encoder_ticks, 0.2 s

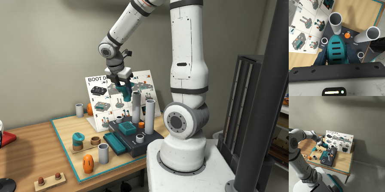R joints 43 2 131 -35 49 -74, 262 -316 272, -25 -36 -90, -82 57 0, 46. Torso joints 528. Base. Camera 228 565 574, -6 -94 -35, -100 5 3
2532,2071,3535,1653,2607,1202,46,528,0,0,2048

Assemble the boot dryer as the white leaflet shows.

2562,2077,3472,1687,2694,1231,34,528,0,0,2048
